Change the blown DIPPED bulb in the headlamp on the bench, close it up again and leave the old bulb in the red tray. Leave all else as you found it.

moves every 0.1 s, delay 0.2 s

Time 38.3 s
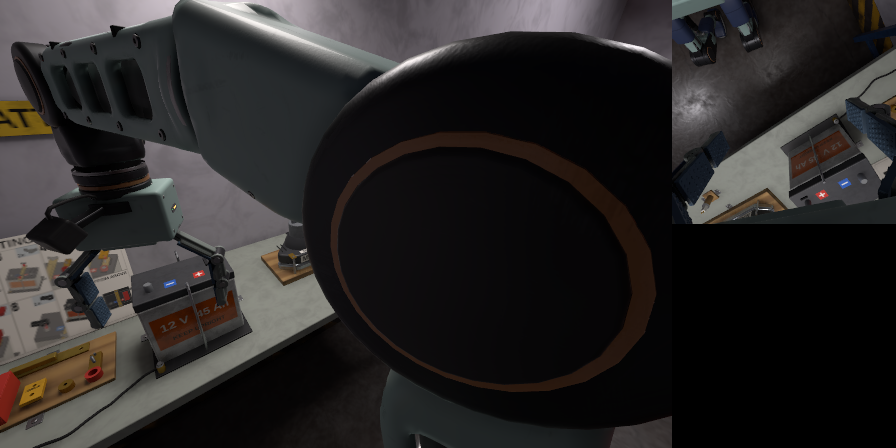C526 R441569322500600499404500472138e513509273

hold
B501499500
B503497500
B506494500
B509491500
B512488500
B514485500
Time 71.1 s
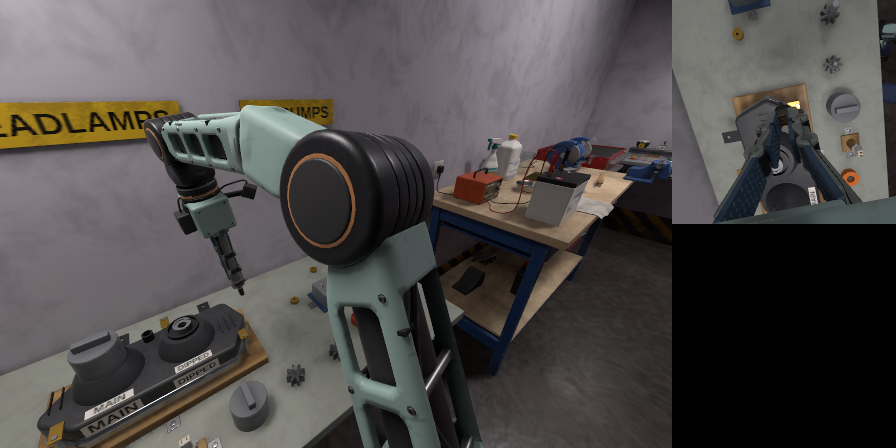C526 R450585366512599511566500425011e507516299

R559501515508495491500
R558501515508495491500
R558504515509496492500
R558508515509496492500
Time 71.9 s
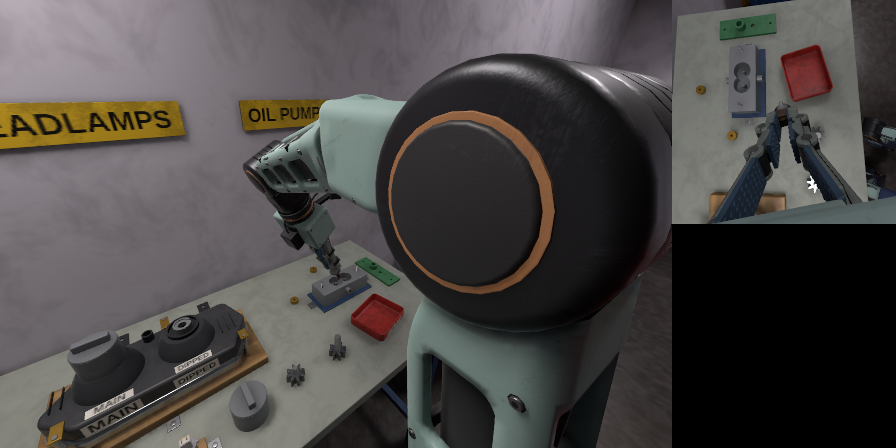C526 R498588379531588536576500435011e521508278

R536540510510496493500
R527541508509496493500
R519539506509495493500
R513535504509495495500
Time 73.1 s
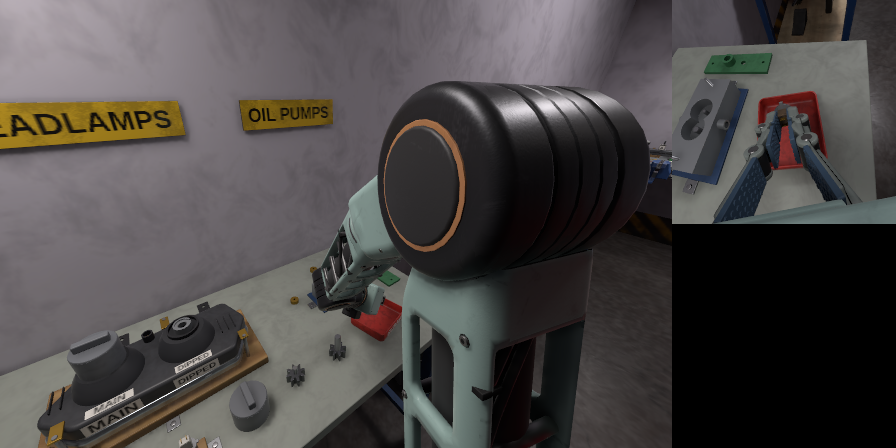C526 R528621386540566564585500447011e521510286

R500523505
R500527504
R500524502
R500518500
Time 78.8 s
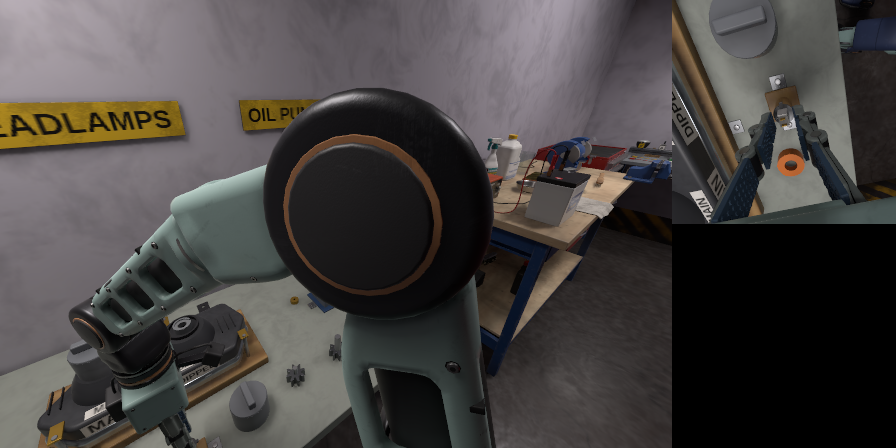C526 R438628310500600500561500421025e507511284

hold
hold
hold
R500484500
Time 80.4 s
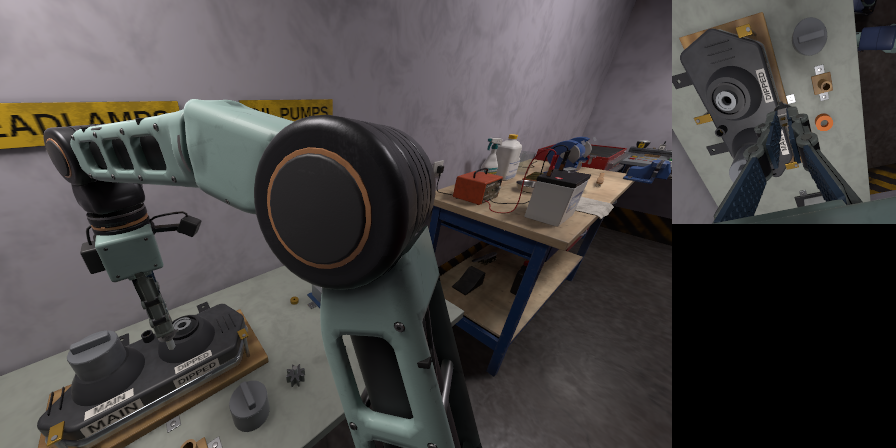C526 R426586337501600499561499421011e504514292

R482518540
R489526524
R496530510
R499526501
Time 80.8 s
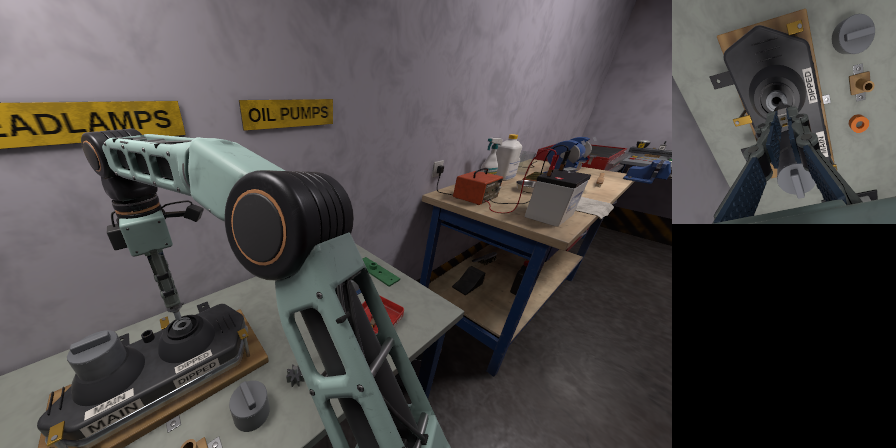C526 R417592356501600499561499421011e491526308

R500519500
R500510500
hold
hold
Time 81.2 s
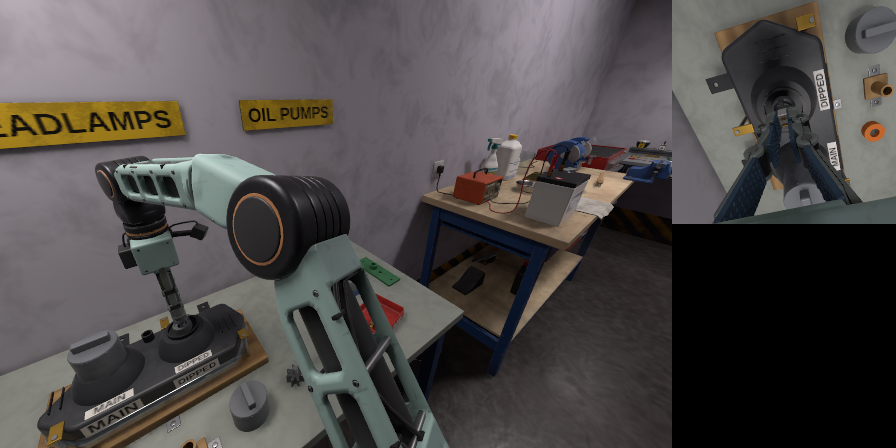C526 R416602357500600500561500421011e490528310

hold
R499501500
R499502500
R499503500
R500504500
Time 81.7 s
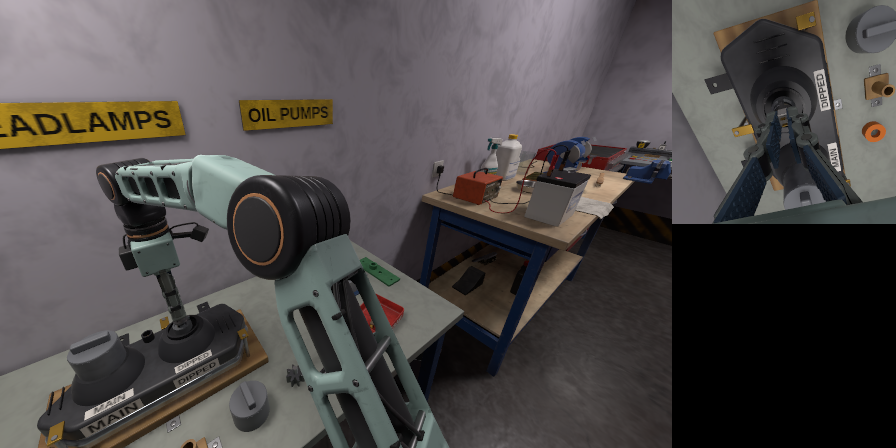C526 R416602357500600500561500421011e490528310

R500505500
R500506500
R500506500
R500505500
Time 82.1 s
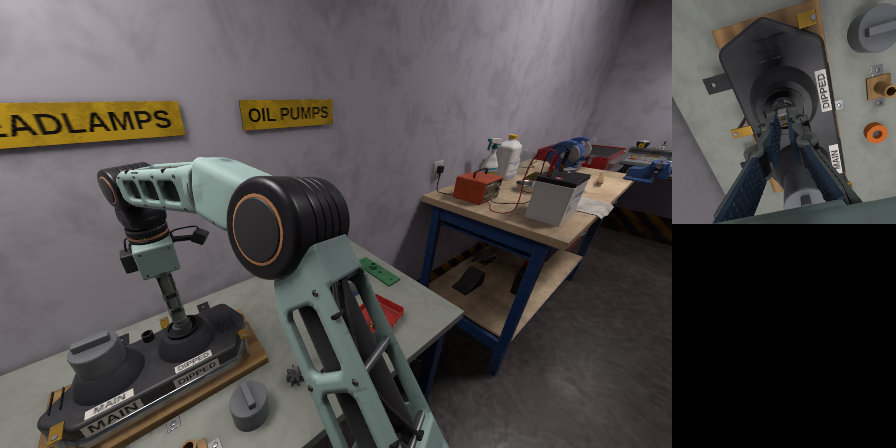C526 R416604357500600500561500421011e490528310

hold
hold
R500502500500500500519
hold
hold
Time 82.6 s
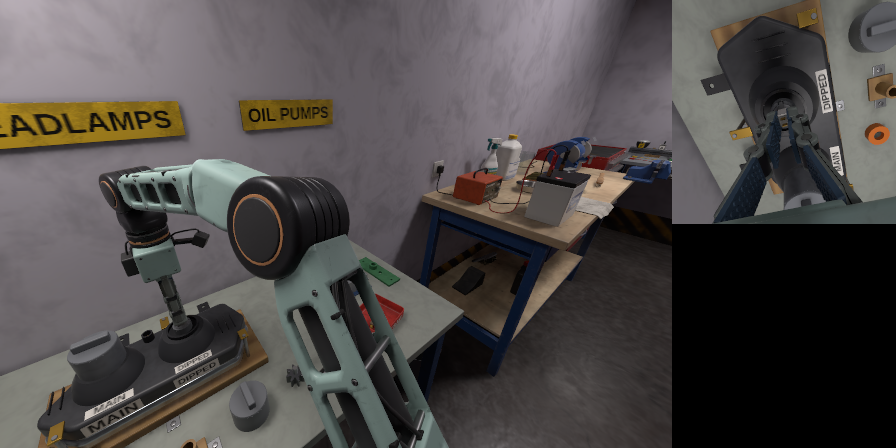C526 R416605357500600500561500421011e490528311

hold
hold
hold
R500491500
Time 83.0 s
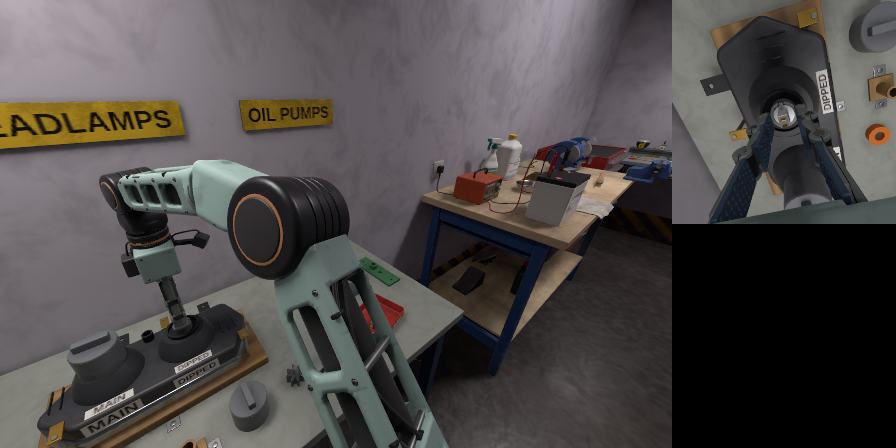C526 R416606357500600500561500421030e490528311

R500475500
R500466488500499500540
R499469469500498500500
R498478451500495500500
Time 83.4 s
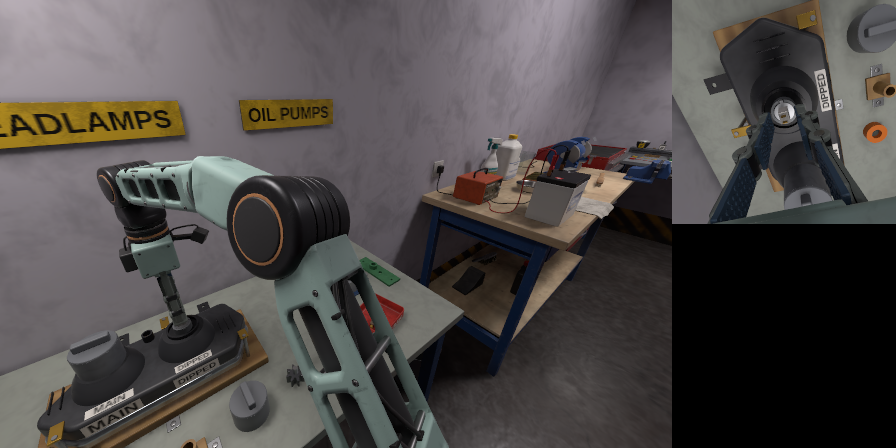C526 R416601357500600500561500421030e490528310

R497489442500492500500
R497497440500491500500
R497500438499490500500
R498501438499489499500
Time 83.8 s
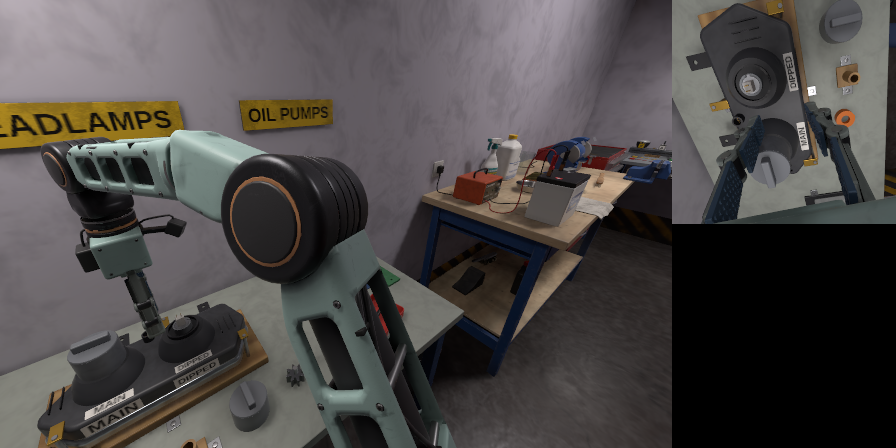C526 R415591339500600500566501425062e495520300

R497505440500489499500
R497517446500490500500
R498535457499490500500
R499548472499489500500
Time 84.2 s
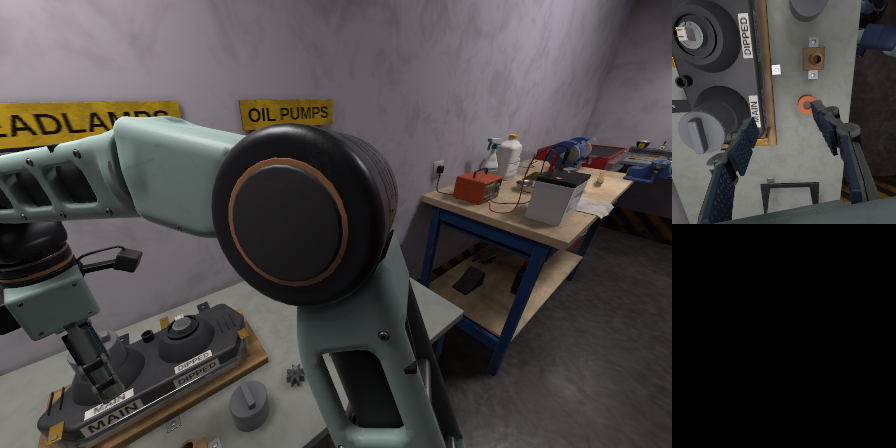C526 R414592312500600501577500437070e499515289

R499553484499489500500
R499549492499490500500
R500543496499490500500
R500534499500492501500
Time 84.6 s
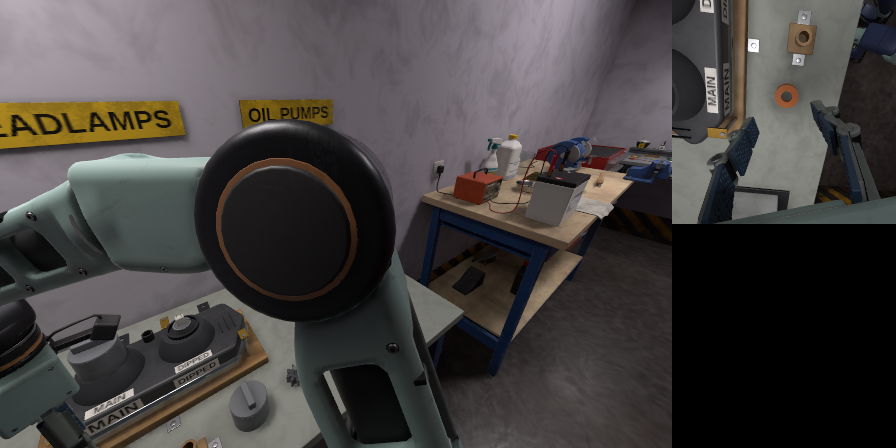C526 R414611298500600501586500450070e497515287

R500527500500495501500
R500517501500497500500
hold
R500501500
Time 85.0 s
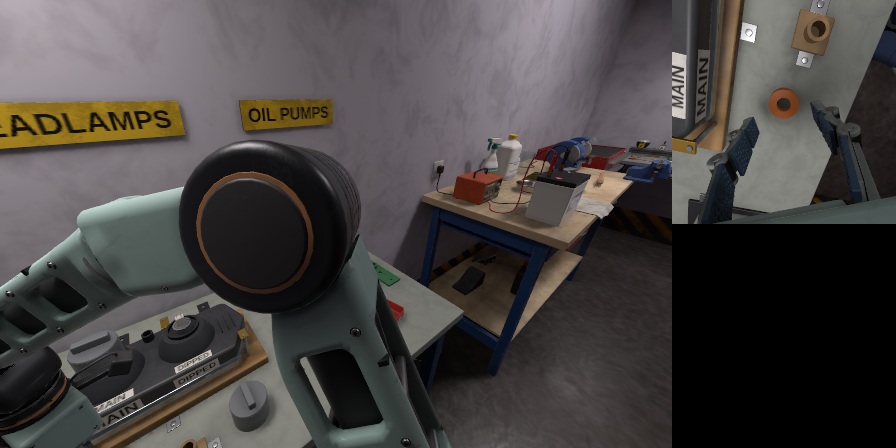C526 R414626297500600500592500460070e493518291

hold
hold
R500510500
R500520500
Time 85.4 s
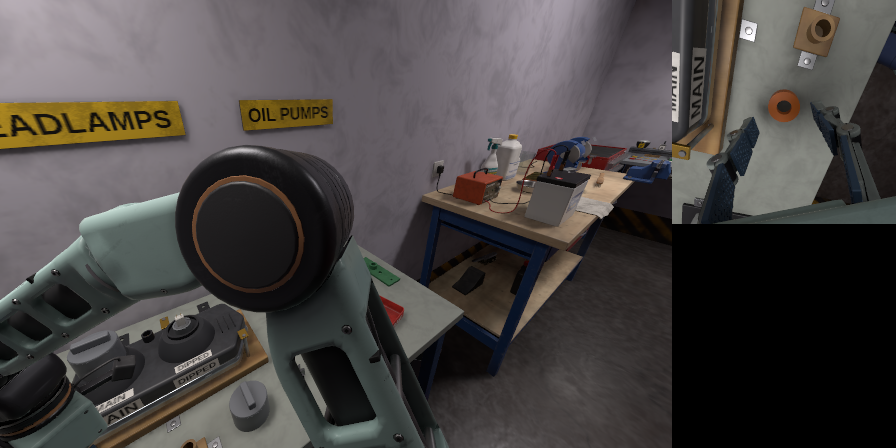C526 R414628297500600500592500461070e492518292

R500523500
R500518500
R500514499
R500510500
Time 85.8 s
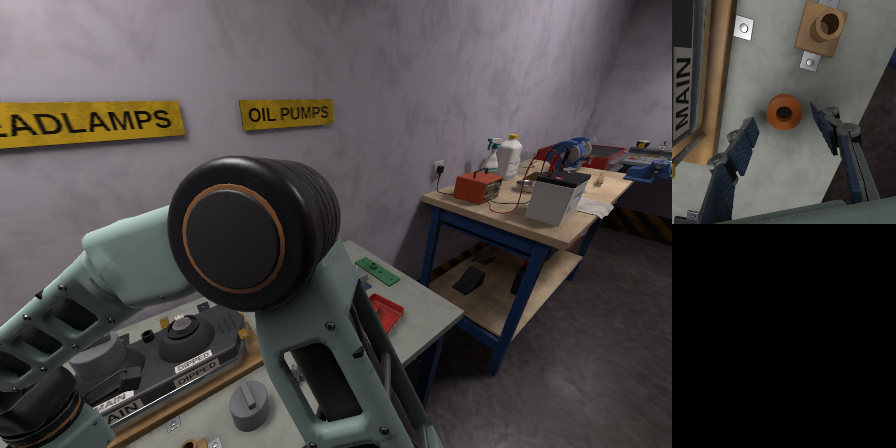C526 R414636297500600500592500461070e489520294

hold
hold
R500500500500500500460
R500500500500500500460
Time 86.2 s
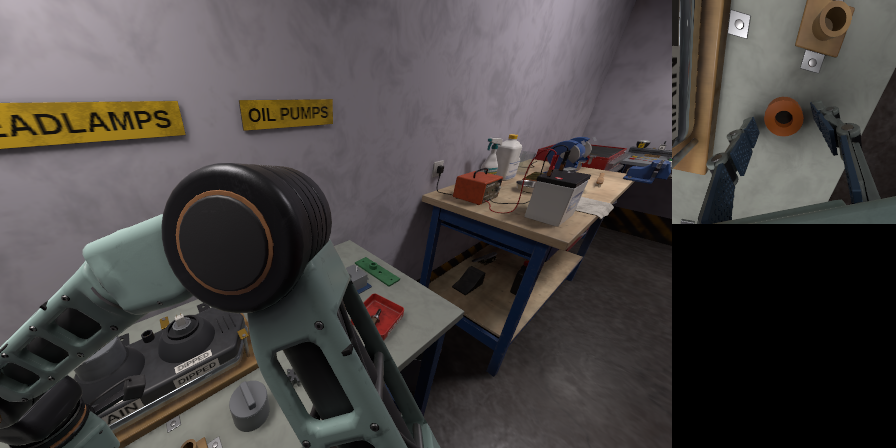C526 R414639297500600500592500461070e487521295

R500500500500500500460
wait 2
R500500500500500500460
R500500500500500500460
R500500500500500500460
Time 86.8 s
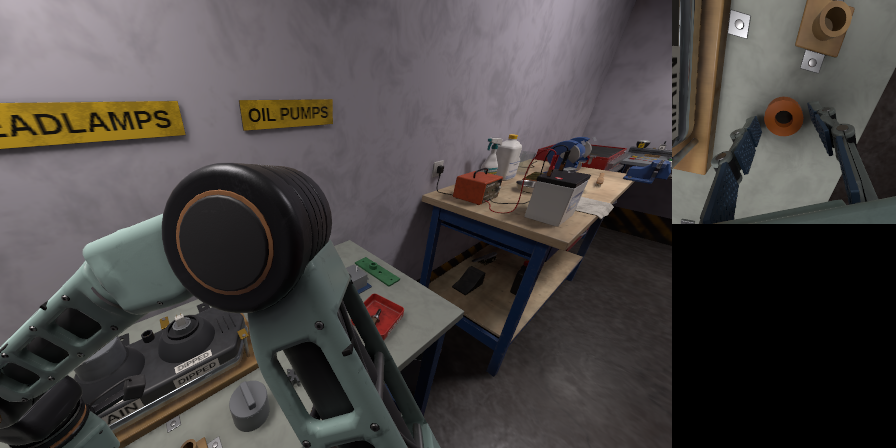C526 R414639297500600500592500461063e488521295

R500500500500500500490
R500500500500500500490
R500500500500500500490
hold
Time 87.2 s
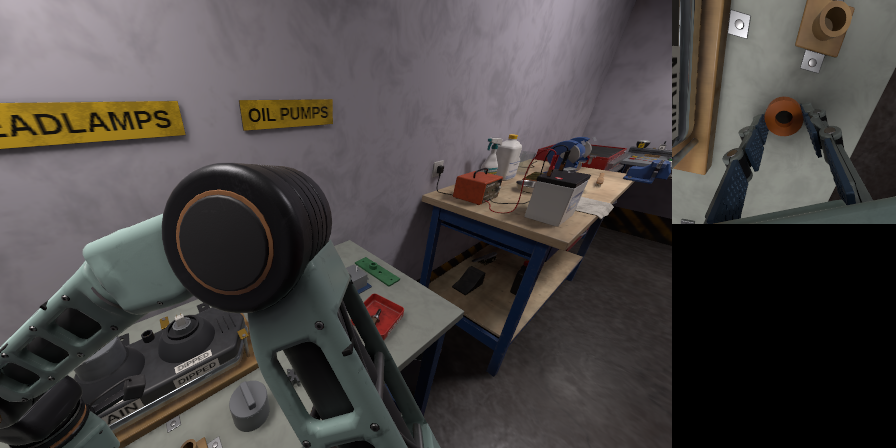C526 R414639297500600500592500461045e488521295

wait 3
R500484500500499500500
R500467500500496500500
R500452500500489500500
R500446501500482500500
R500440504500477500500
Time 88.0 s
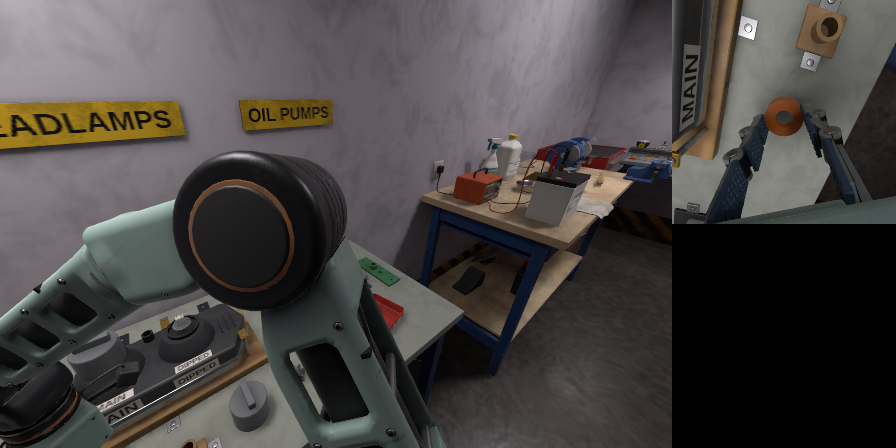C526 R414630297500600500594500466045e490519293

R501440507500474499500
R501443514500472499500
R501447524500472499500
R502462539500472499500
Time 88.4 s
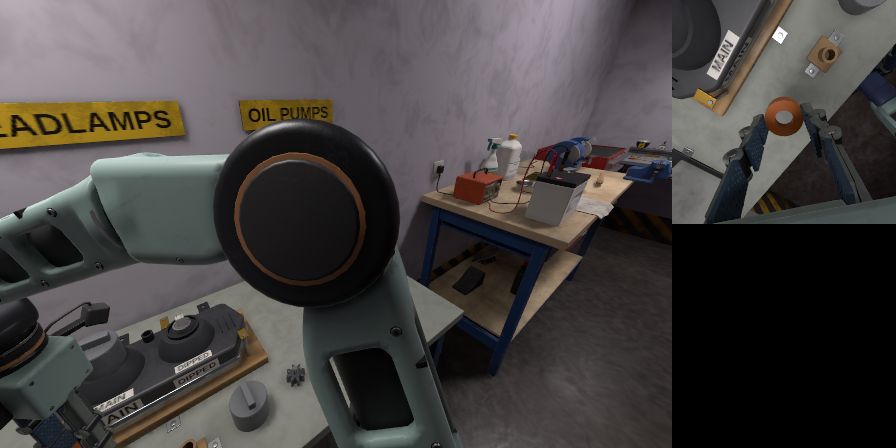C526 R414608299500600500600500495045e499515290

R502479552500472499500
R503492560500472500500
R503499561500472500500e496515534
R503501561501472500500e495518535
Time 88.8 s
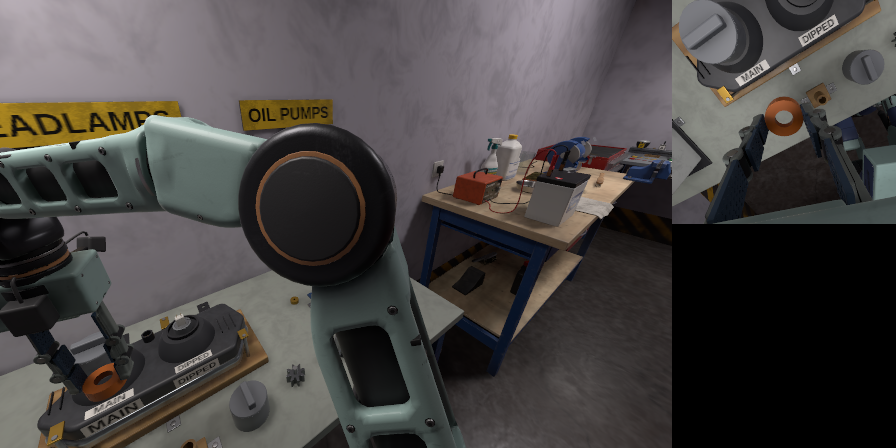C526 R415590314500600500593500537045e500516295

R502502560501473500500
R502503555501475500500
R502505547501478500500
R502512535501485500500
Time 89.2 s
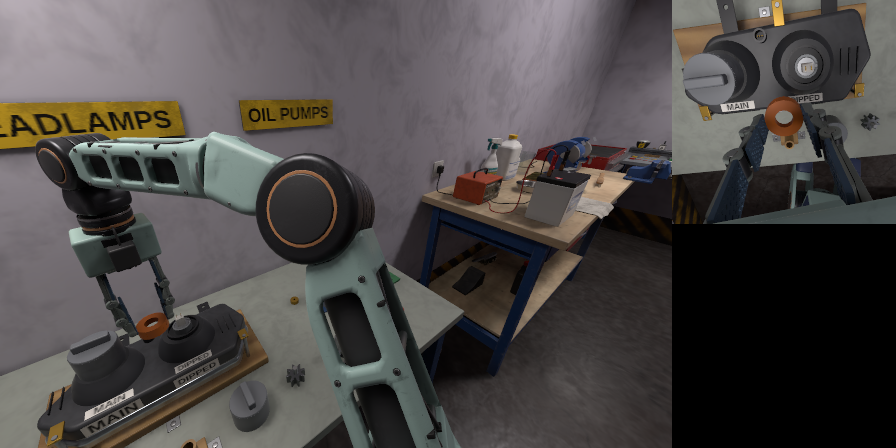C526 R416590343500600499567501575045e498524310

R501518522501492500500
R500519510
R500516503
R500510500
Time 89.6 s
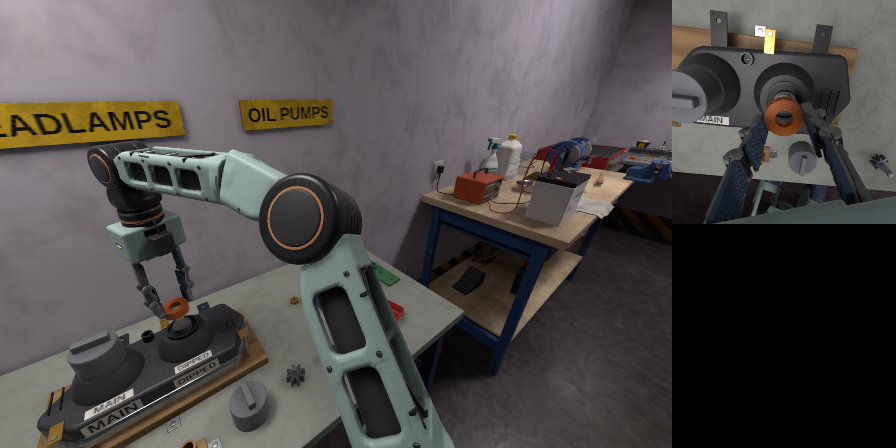C526 R416596357500600500551500586045e495531318

hold
hold
hold
R499501499
R498502499
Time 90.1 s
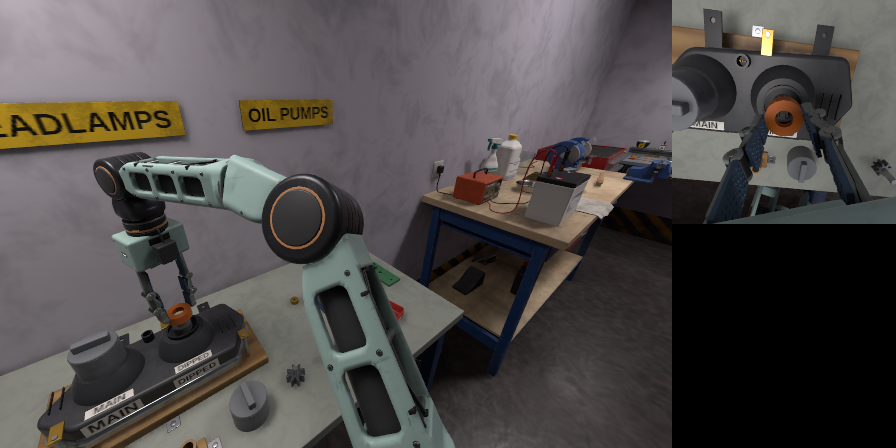C526 R416600357500600500551500586045e496532319

R499504500
R500505501
R500507500
R500508500
